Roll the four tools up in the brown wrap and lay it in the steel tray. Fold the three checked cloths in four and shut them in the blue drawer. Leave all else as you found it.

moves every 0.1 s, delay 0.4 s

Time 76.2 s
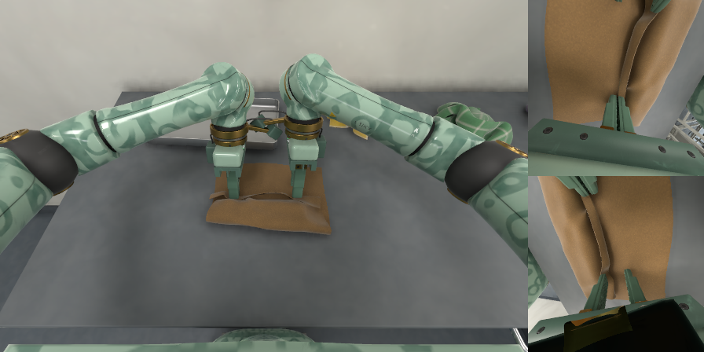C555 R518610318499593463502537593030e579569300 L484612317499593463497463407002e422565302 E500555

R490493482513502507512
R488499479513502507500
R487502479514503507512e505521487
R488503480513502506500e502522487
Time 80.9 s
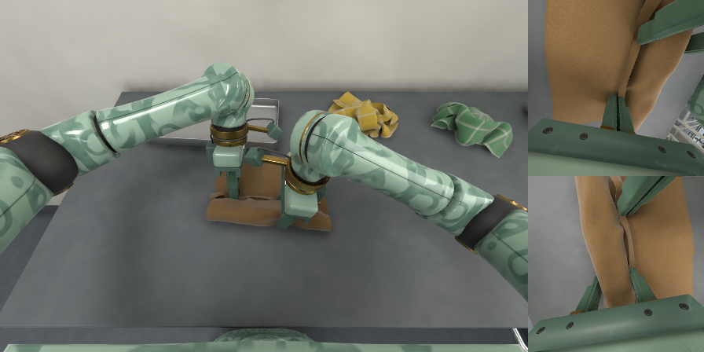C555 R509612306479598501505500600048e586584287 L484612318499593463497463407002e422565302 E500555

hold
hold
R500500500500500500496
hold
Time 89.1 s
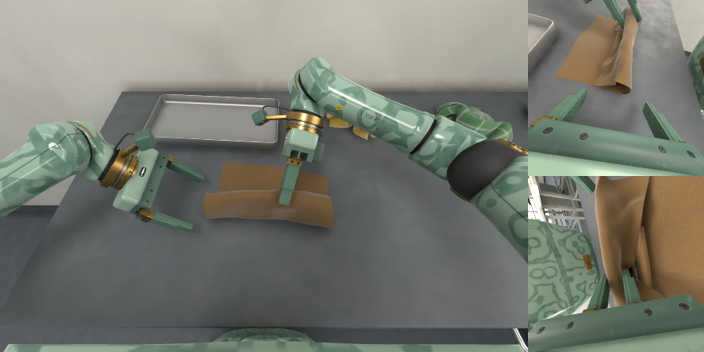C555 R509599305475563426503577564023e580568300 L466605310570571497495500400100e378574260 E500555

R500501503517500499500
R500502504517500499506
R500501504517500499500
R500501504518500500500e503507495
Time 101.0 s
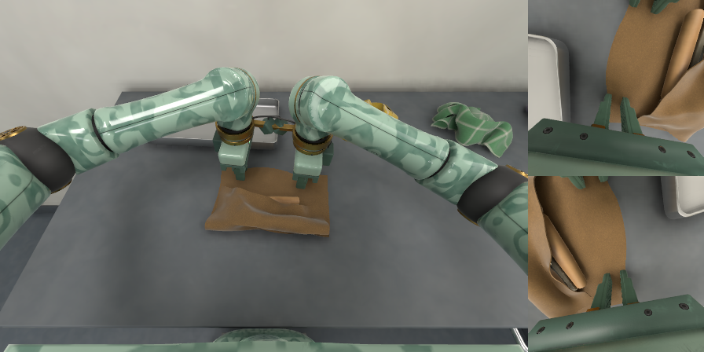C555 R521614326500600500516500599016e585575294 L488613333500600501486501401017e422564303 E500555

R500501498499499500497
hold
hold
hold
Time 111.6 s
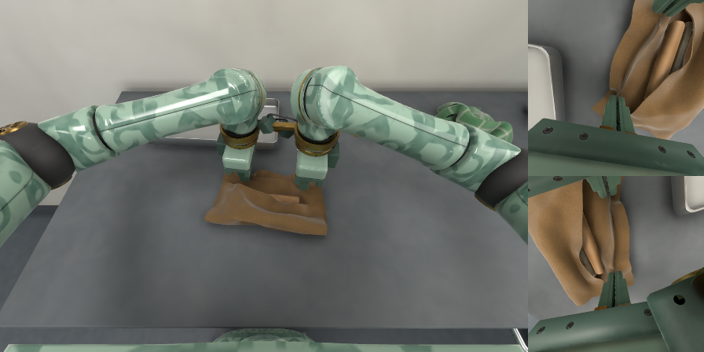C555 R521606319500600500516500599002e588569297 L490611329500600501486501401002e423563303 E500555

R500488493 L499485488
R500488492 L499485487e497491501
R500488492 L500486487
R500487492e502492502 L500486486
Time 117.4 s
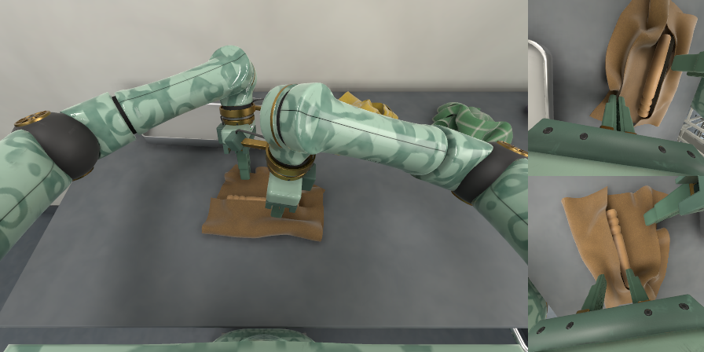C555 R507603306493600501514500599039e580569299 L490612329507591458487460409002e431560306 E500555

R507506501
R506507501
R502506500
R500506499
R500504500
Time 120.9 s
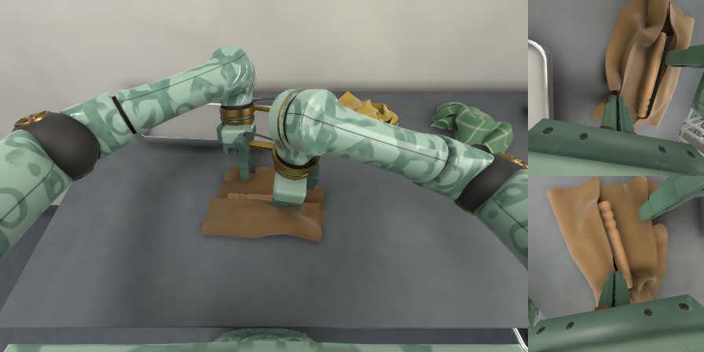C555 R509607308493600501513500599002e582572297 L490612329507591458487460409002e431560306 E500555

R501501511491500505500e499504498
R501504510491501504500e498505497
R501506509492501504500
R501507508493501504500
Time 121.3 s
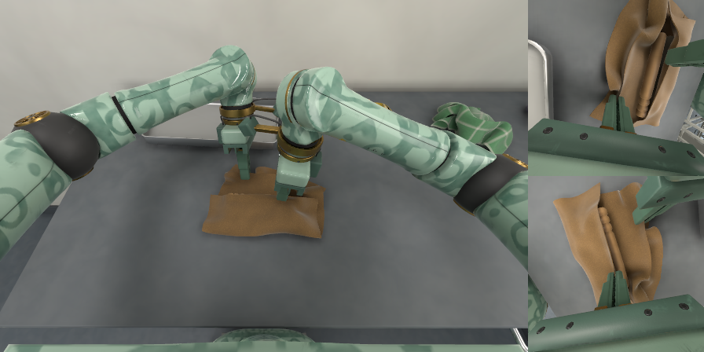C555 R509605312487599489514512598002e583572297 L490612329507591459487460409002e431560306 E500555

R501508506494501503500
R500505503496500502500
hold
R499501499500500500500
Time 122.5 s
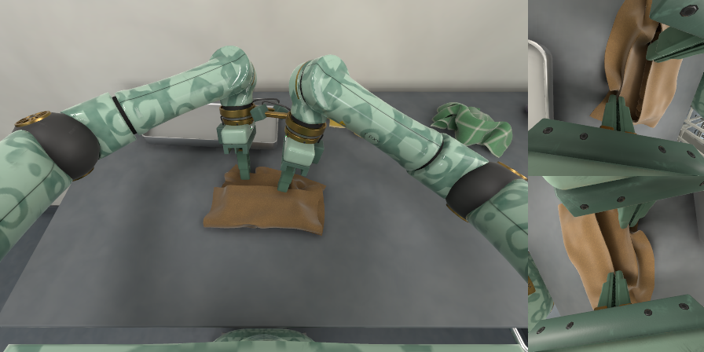C555 R510607318479595475512528595002e581575296 L490612330507591458487460409002e431560306 E500555

R501509506
R500510504
R499510501
R499509499e497509495
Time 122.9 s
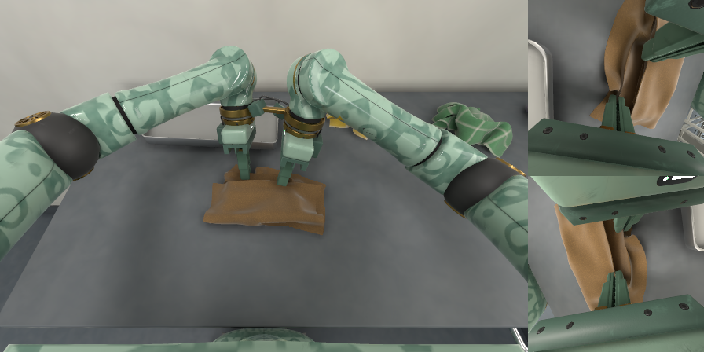C555 R510607321480595478510524596002e581574297 L490612330507591458487460409002e431560306 E500555

R500505498e498507496
hold
hold
hold
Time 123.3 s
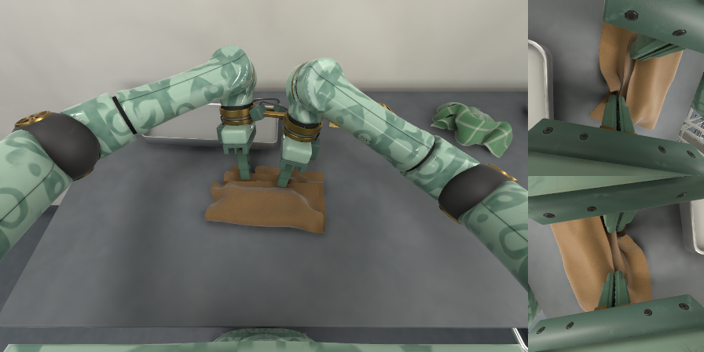C555 R510611323480596478510524597002e579576296 L490612330507591458487460409002e431560306 E500555

hold
hold
hold
R500499498502500500500
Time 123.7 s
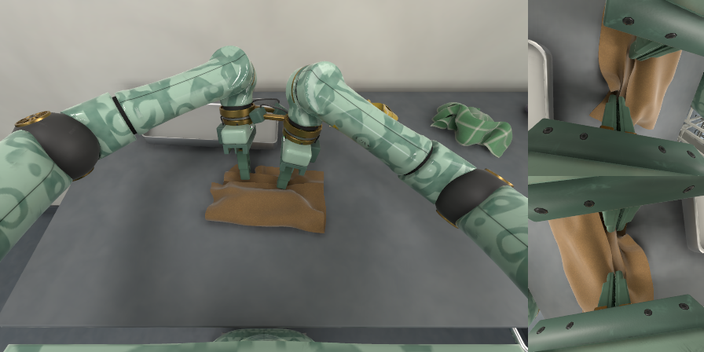C555 R510612322480596478510524597002e579578295 L490612330507591458487460409002e431560306 E500555

R500498495504500500500
R500499493505500499500
R499500491505500499500
R499501490505500499500
R499501489504500500500
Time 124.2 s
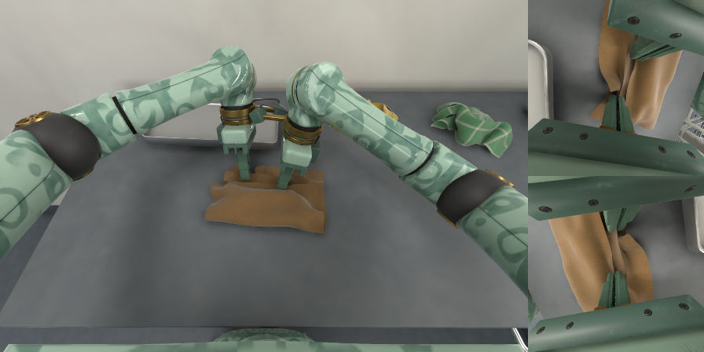C555 R510611322480596480510522597002e579578295 L490612330507591458487460409002e431560306 E500555

R499501490503500500500
R499500490503500500500
R499500490
R500500490502500500500
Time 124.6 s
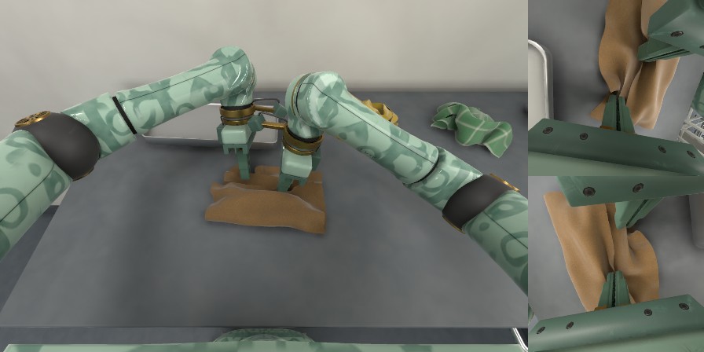C555 R510612318481597487510515598002e581579293 L490612330507591458487460409002e431560306 E500555

R500500494
hold
hold
hold
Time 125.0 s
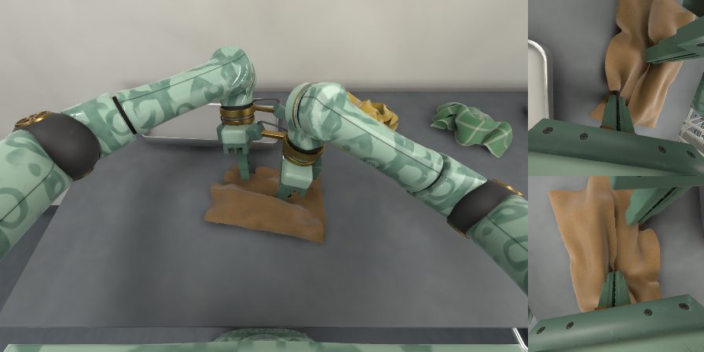C555 R509612314481598491511511599002e583580292 L490612330507591458487460409002e431560306 E500555

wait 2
R500499501500500500512 L500500500500499497500
R500499503500500499514 L500500500500499493500
R499498504 L500500500500499490500e488513494
R499497503500500500500 L500499500500499490500
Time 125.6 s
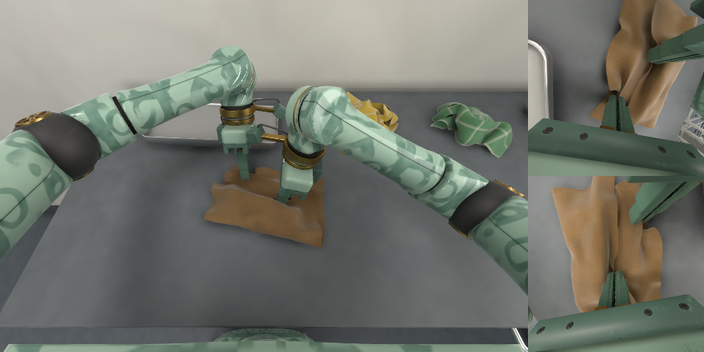C555 R509612313481598492510510599002e583581291 L490612330507591458487460409002e431560306 E500555

R500492503501501501500 L500499500500498490500
R500487504502502502500 L500499500500499490500
R497484506504504503500e500498502 L500499500500499490500
R492485508505506504494 L501499500499499490500
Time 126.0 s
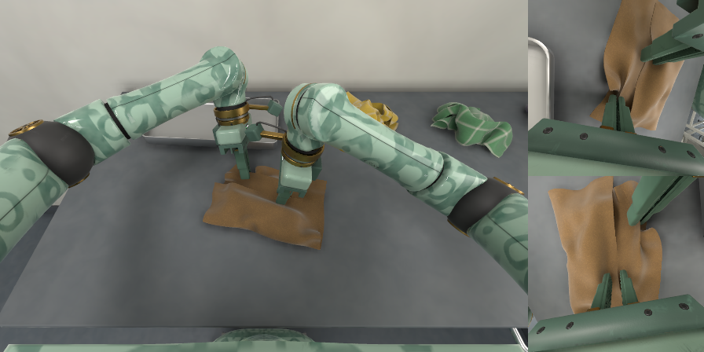C555 R509611315482598492511510599016e583580292 L490611330517589459484461409002e428563305 E500555

R486491508506507504500 L500499500499499490500
R482496509506508504497 L500499500499499490500
R480502507505507503500 L500499500500499490500
R482506506503505502497 L500499500499499490500
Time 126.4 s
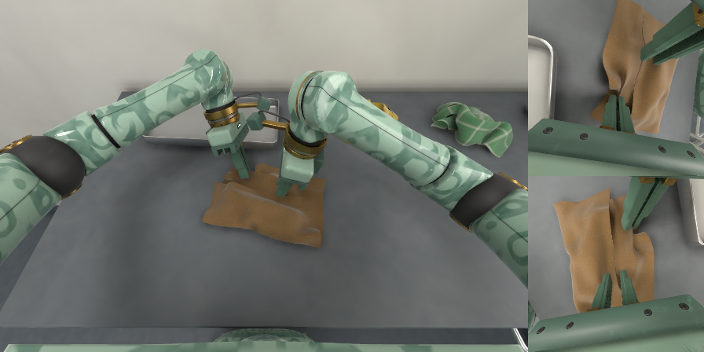C555 R508606317479598496514507599015e583578293 L490611330530586459481463409002e424567302 E500555

R488510503
R495513501
R499513500
R500512499e498511491
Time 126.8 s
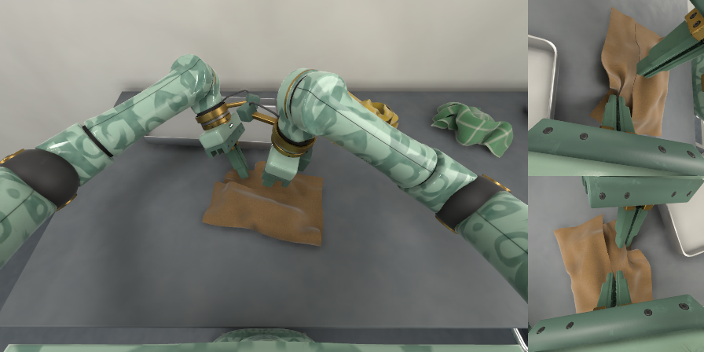C555 R501605320474596506524501597000e579580293 L490611330542581459477465409002e420571299 E500555

R500507499
hold
R500500500501501500500
hold
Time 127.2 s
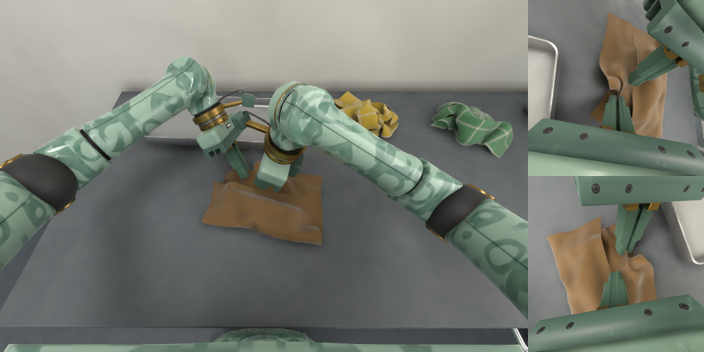C555 R499610321473596506525500597000e576583292 L490610330545579458476465409002e419572298 E500555

R500500499500500500500
hold
hold
R500500497
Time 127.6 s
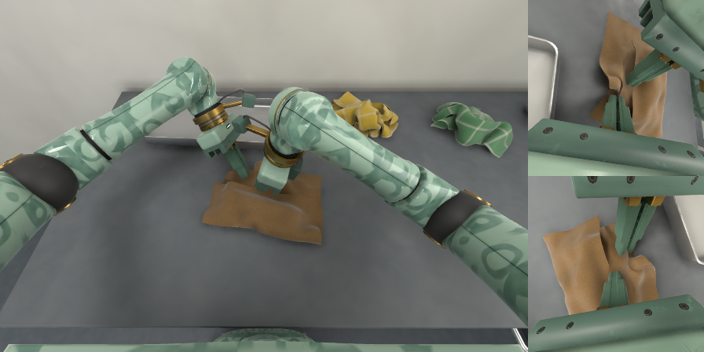C555 R499611321474596507526500597000e575585290 L490611330545579458476465409002e419572298 E500555

R499500494500499500500
R498500492500498500500
R498500491500498500500
R498500490500498500500
R498500490500498500500
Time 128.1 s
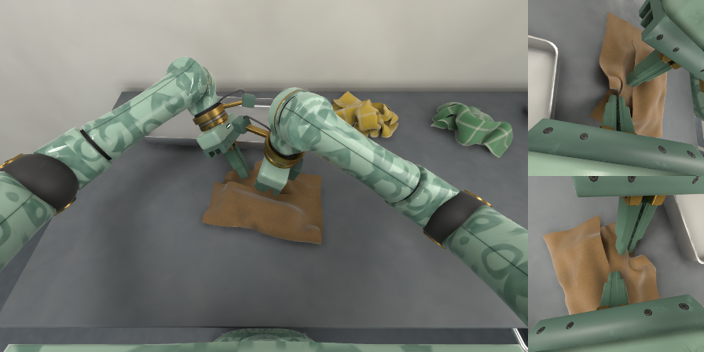C555 R499612320473596507526500597000e576586290 L490611330545579458476465409002e419572298 E500555

R498500490500498500500
R498500490500498500500
R498500490500498500500
R498499490500498500500
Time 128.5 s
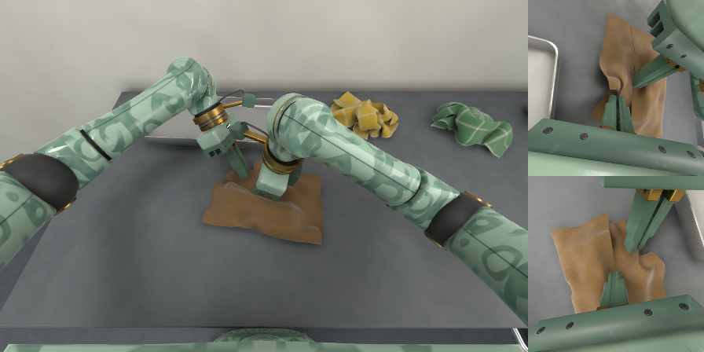C555 R498612317473596506523500597000e576586289 L490611330545579458476465409002e419572298 E500555

R498499490500498500500
R498499491500498500500
R498500494
R499500497
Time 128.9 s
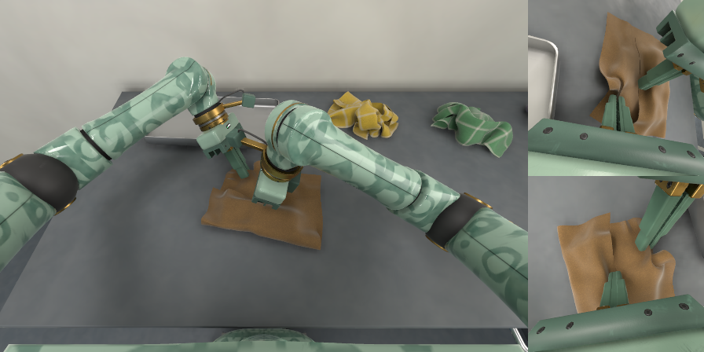C555 R497612313473596506520500598000e576586289 L490611330545579458476465409002e419572298 E500555

hold
hold
hold
hold
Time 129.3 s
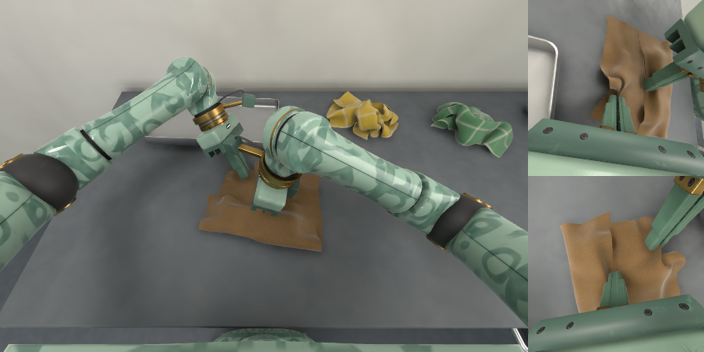C555 R496612310473596506518499598000e576586289 L490611330545579458476465409002e419572298 E500555

hold
hold
hold
hold
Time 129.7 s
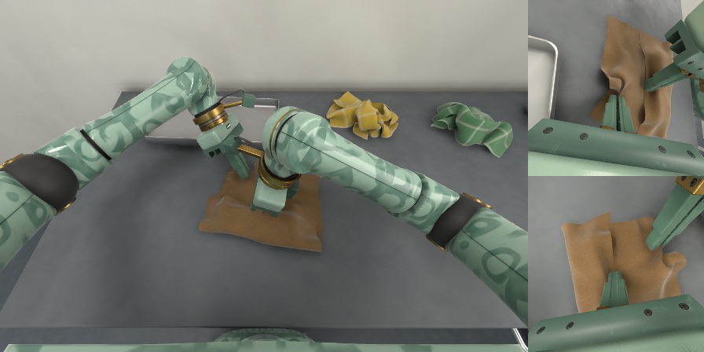C555 R496612310473596505518499598000e576586289 L490611330545579458476465409002e419572298 E500555

hold
hold
hold
hold
hold
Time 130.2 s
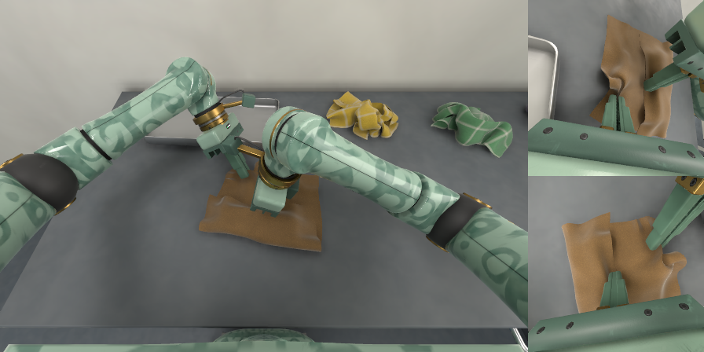C555 R496612310473596505518500598000e576586289 L490611330545579458476465409002e419572298 E500555

hold
hold
hold
hold
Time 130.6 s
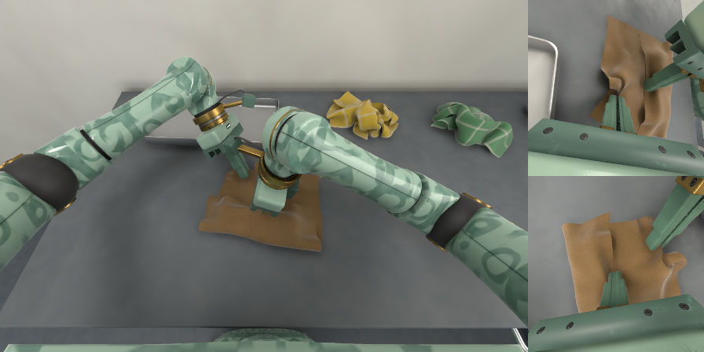C555 R496612310473596505518500598000e576586289 L490611330545579458476465409002e419572298 E500555

hold
hold
hold
hold
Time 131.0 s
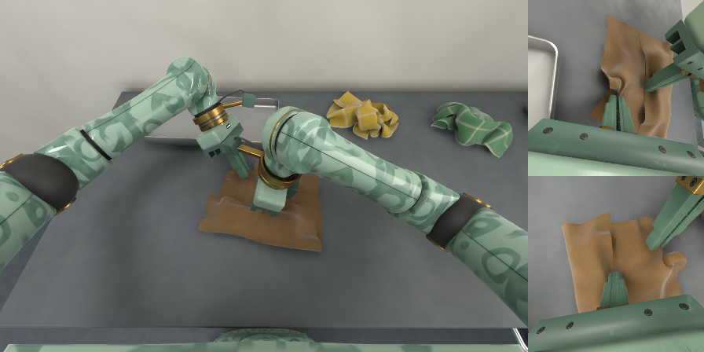C555 R496612310473596505518500598000e576586289 L490611330545579458476465409002e419572298 E500555

hold
hold
R499500496
R498500493500499500500e498504497
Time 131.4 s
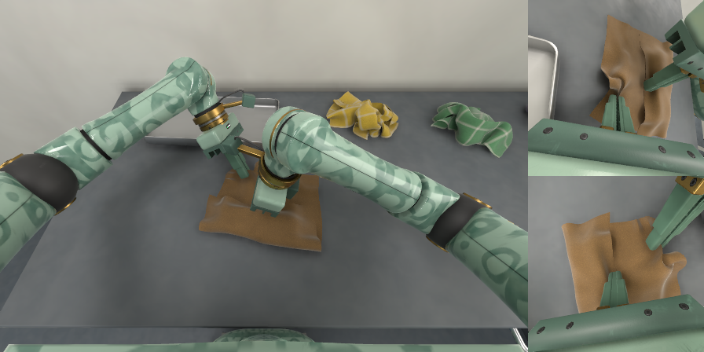C555 R496612310473596505518500598000e576586289 L490611330545579458476465409002e419572298 E500555

R498500491
R498500491
hold
R500500497499500500500
R500500498
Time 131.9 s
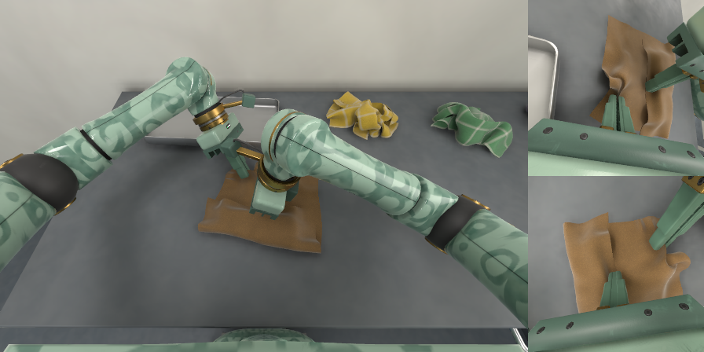C555 R496612308473596505517499599000e576587289 L490611330545579458476465409002e419572298 E500555

hold
hold
hold
hold
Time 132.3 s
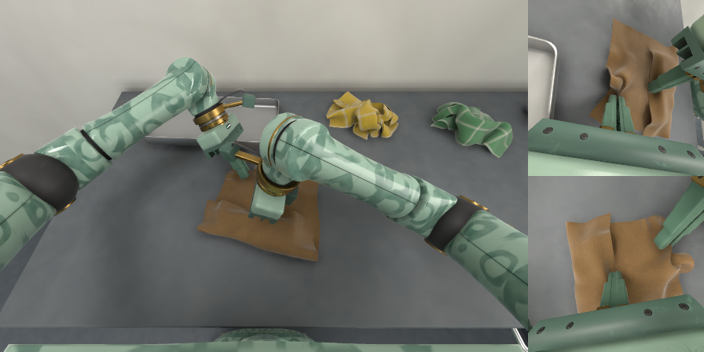C555 R496612306473596505517500599000e576587288 L490611330545579458476465409002e419572298 E500555

hold
hold
hold
hold
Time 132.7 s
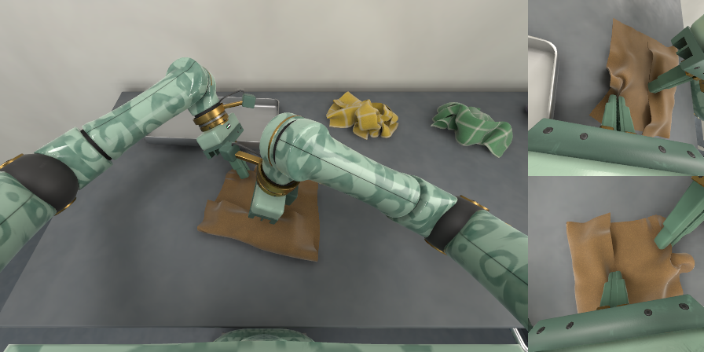C555 R496612306473596505517500599000e576587288 L490611330545579458476465409002e419572298 E500555

R500497500
R500493502
R501486503500500499500
R503481504500500498512
R512478509499500495500
R522480515498500492526 L500499500501500500500
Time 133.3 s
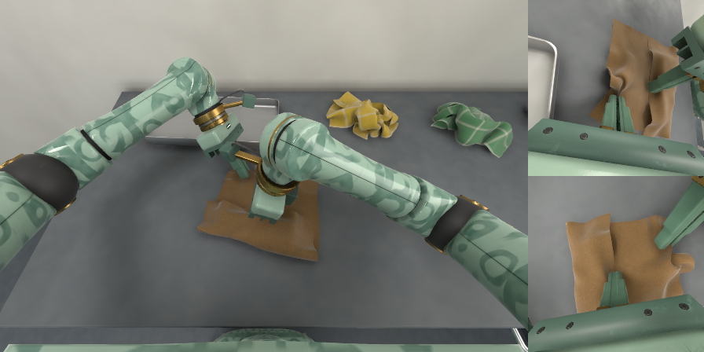C555 R496611306473596505517500599000e576587289 L490611330545579458476465409002e419572298 E500555

R530487520498500490500e514473513 L500499500504500504500
R534494522499500490538e515479507 L500499499508501508500
R534499521499500490500e515484504 L500498498510502510500
R532503519499500490509e513487503 L500498498510502511500
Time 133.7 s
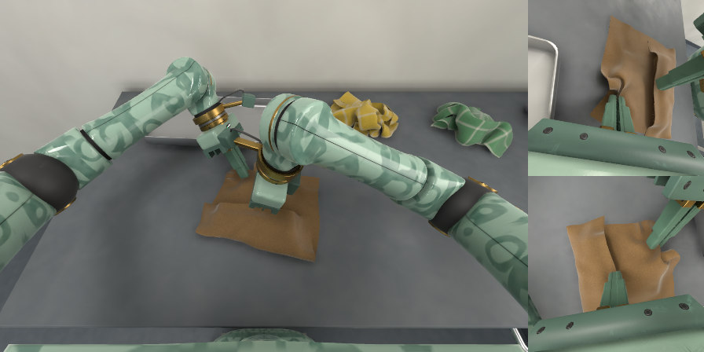C555 R498604309476597504517500599000e577580294 L490611330545579458476465409002e419572298 E500555

R527507516499501491500e509493501 L500498499509501512500
R520509513499500493500 L500498499509501511500
R511506507500500496500 L500498498509501511500
R504502502 L500498498509500512500
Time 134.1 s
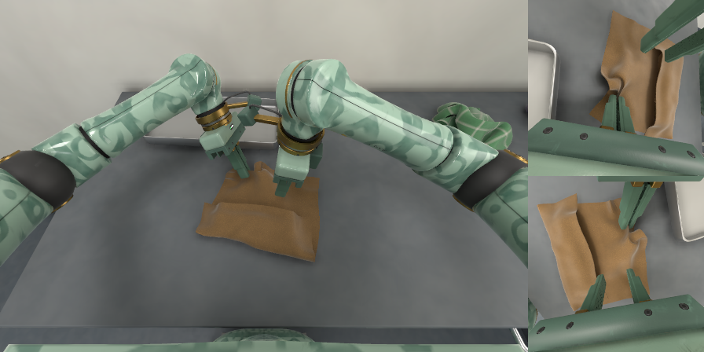C555 R511601317490599502517499599038e583570298 L490610330537586465478472407002e419571299 E500555

L500497499509500512500
L500498499509500511500
L500499499506500507500
hold
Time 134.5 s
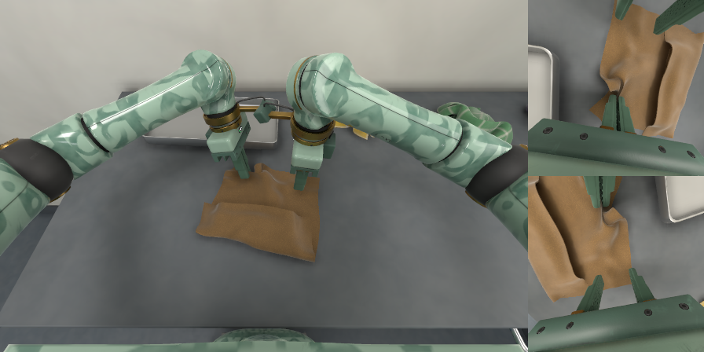C555 R519604323500600501517499599045e585568298 L490610329522595477480481404002e420567301 E500555

hold
hold
hold
R498508500500500500503
